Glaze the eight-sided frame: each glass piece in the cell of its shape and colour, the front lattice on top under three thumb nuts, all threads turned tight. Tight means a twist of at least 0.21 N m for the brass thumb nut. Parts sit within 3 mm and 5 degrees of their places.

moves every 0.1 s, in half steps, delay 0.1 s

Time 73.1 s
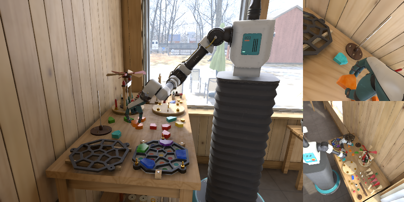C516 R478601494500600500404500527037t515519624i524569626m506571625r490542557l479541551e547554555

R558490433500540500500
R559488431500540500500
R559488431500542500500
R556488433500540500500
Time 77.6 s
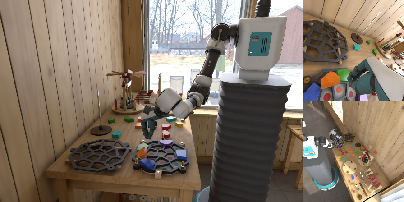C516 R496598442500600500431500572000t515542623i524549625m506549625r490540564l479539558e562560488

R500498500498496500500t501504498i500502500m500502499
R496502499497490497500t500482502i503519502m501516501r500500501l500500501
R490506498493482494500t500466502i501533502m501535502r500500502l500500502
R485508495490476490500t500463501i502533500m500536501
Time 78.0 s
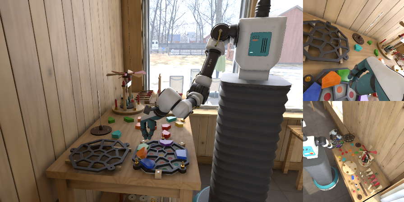C516 R495599442502600498427502568022t515529625i526566627m507565626r490540564l479539558e561560489

R483510494488470489500i499523498r500500502l500500502
R483510492486468489500t500489499i498511498
R488508491486464489500
R488506489486464489500
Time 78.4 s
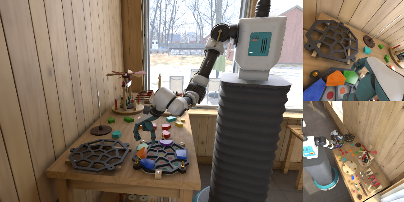C516 R492601440509599492417512554069t515505625i524589625m506589626r490540566l479539559e558560494

R490506490488462489500
R492504488488464489500
R495502487490462491500
R495500487490462491500
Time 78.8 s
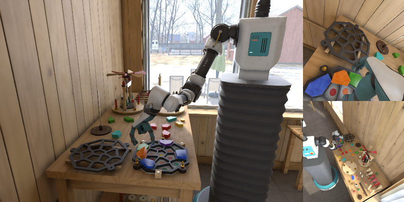C516 R490602438519597488408522531070t515504625i524590625m506589626r490540566l479539559e554560499

R497500487490462491500
R496498489490462491500
R500500490489462493500
R498498491491462494500
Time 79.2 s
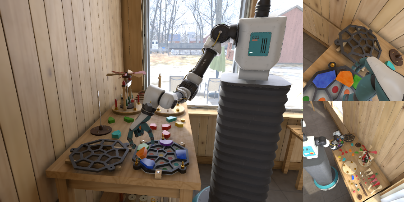C516 R490603435529595488404529502070t515504625i524590625m506589626r490540566l479539559e549558505

R500498490491462494500
R498496491491462494500
R500496492491462494500
R497496493491462494500
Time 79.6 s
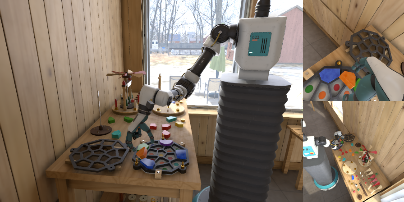C516 R489603434535593491408532477070t515504625i524590625m506589626r490540566l479539559e545556508

R497498493491462496500
R497498493491462496500
R497498495491462496500
R495496497493462496500
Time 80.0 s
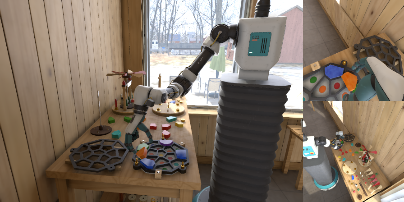C516 R489603432540591495418533453070t515504625i524590625m506589626r490540566l479539559e541553509

R492496498492462498500
R490498500490462498500
R490500500490464498500
R489500502490464498500
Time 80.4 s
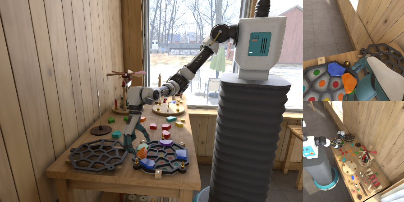C516 R487604432543590500433531432070t515504625i524590625m506589626r490540566l479539559e537550508

R489500502490464498500
R489498502488462497500
R491498502486464497500
R493498503487464495500
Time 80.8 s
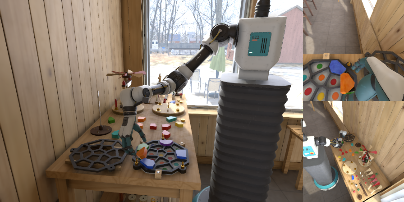C516 R485604433544590504450528418070t515504625i524590625m506589626r490540566l479539559e535547506

R498498502485466495500
R502498500485466495500
R506496499482468496500
R509494496484472496500
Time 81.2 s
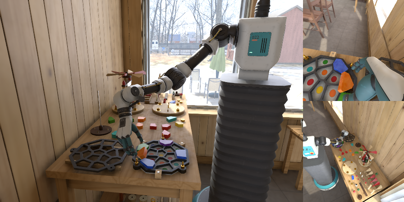C516 R484605433546589505473519406070t515504625i524590625m506589626r490540566l479539559e531541499

R511494496486478497500
R511494498491484496500
R508494500
hold
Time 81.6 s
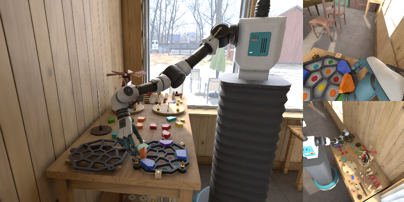C516 R485604432548588504484513402070t515504625i524590625m506589626r490540566l479539559e530538495

hold
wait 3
R505496503
hold
R503496505
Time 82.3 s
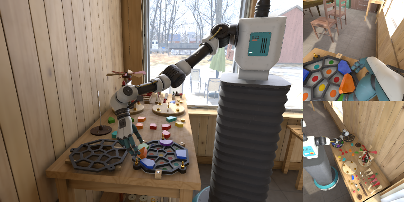C516 R485604432548588504484513402070t515504625i524590625m506589626r490540566l479539559e529538495

hold
hold
hold
R510504500t500501500i500498500m500499500
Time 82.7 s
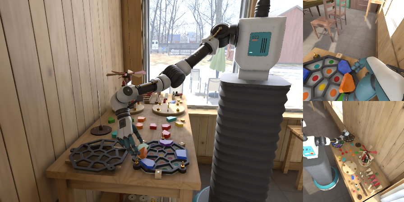C516 R485604432548588504484513402070t515504625i524590625m506589626r490540566l479539559e529538495

R518512500t500506500i500496500m500497499r500500499l500500499
R522520501t500502500i500498500m500499500r499500500l500501500
R518518502t500508500i500496500m500496500r500500499l500500499
R514514501t500499500i500501500m500500501r500500501l500500501
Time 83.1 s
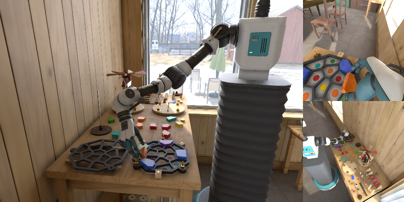C516 R488608432548588504484513402064t515508625i524586625m506587625r490540565l479539559e531540496

R510510502i500501500
Rt500496500m500502500
hold
R506496501
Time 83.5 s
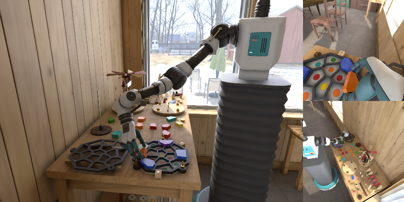C516 R488610432548588504484513402065t515507625i524587625m506587626r490540566l479539560e531541496

hold
hold
Rm501501499
Rt500504500i500494500m501495500
R506496499500498502500
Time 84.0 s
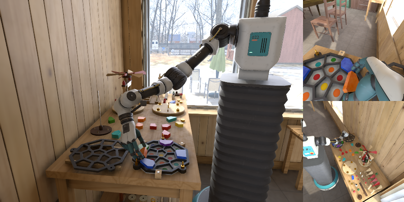C516 R489610432548588504484513402066t515506625i524587625m506587625r490540566l479539560e532541496

Rm500495500
Rt500504500i500495500m500495500
R506494501t500499500i500495500m500495500
Ri500495500m499500500
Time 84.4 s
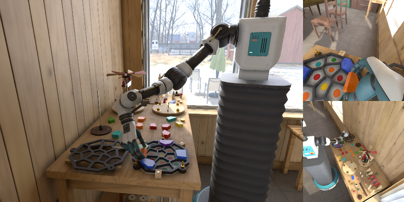C516 R489610432547588505485513402057t515509625i524581625m506581625r490540566l479539560e532541496

Rt500507500i500498500m500498500r500500499l500500499
Rt501515499i499495500m500494499r500500497l501500497
Rt501522498i499491499m500490498
Rt501519498r500500497
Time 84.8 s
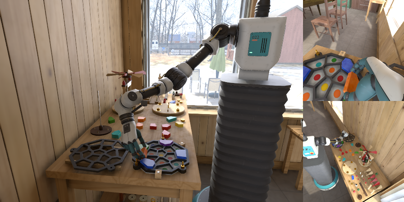C516 R489610432547588505485513402054t515511625i524579626m506580625r490540564l479539558e532542497

Rt500521497i499487498m499488497r500500497l501500497
Rr500500497
Rm500488497r500500497
Rr500500497l500500498
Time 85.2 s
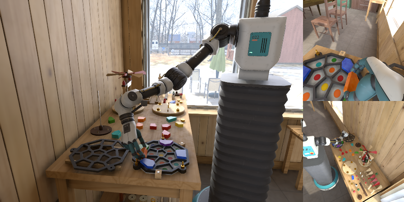C516 R489610432547588504485513402052t515512625i524578625m506579625r490540561l480539555e532542497

R502488502
R504478501
R506462501502504502500r500501498l500501498
R511454498503510505500
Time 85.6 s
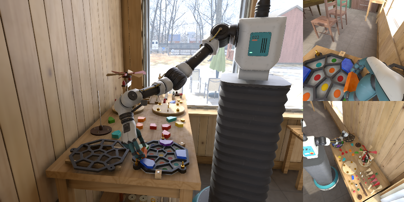C516 R489608432547588504485513402052t514511625i524578625m507579625r490540559l479539553e532542499

R519460496506520510500
R527476492507530514500t502521497r499501499l500501499
R531486491507536516500
R531490489507538516500
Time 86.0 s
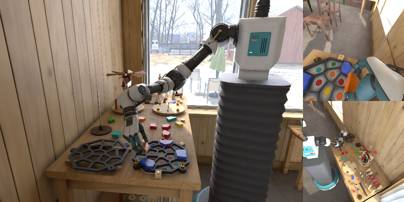C516 R492603431541591502470516406052t514511625i524578625m507579625r490541557l479541551e535548511

R532494487509538516500t503521497r500502499l500501500
R530498486509536516500
R530500486509536516500
R529500488509536516500
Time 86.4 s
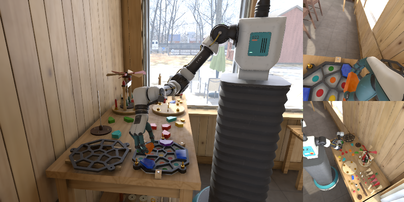C516 R497602429532595498449516415052t515511625i524578625m507579625r490542556l478542551e541553515

R529502488509538516500
R527502488509538516500
R528502486509538516500
R528500486511536517500
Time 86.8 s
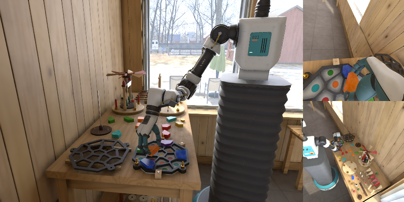C516 R502603426521598497426513434052t515511625i524578625m507579625r490543556l478542551e555562511

R528502486511536517500
R527502488511538517500
R527504488511538517500
R525504487509536516500
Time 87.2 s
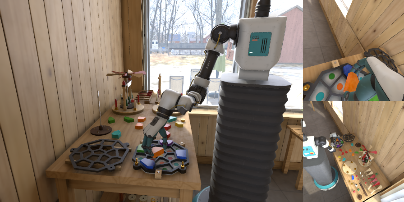C516 R506604424511599499413509451052t515511625i524578625m507579625r490543556l478542551e565565504

R523506487509532516500
R521506490507528514500
R518504492506522510500
R512502494505514507500
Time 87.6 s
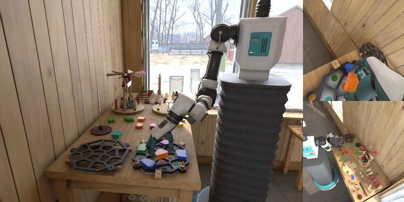C516 R510606421501600503403501474052t515511625i524578625m507579625r490543556l478542551e577566494

hold
R504498501502502502500
hold
hold
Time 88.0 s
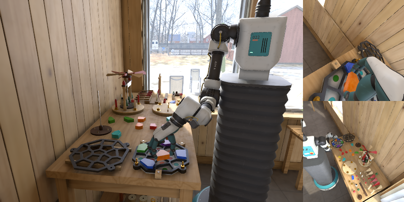C516 R511607421498600505402499478052t515511625i524578625m507579625r490543556l478542551e578566492

hold
hold
hold
R500498500
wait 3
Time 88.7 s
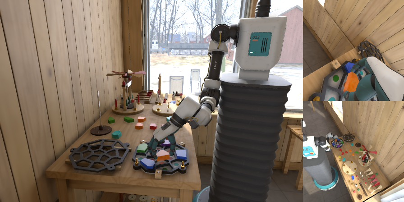C516 R510607421498600505402499478052t515511625i524578625m507579625r490543556l478542551e578566492

R500506502498502498500
R496516501497504495500
R496520501
R498512500
R502506500
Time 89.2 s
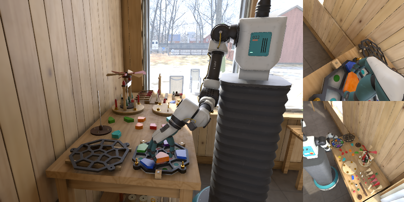C516 R510610421501600503402501480052t515511625i524578625m507579625r490543556l478542551e577566492

R504502501
Rt500522497i500490499m499489498
hold
hold
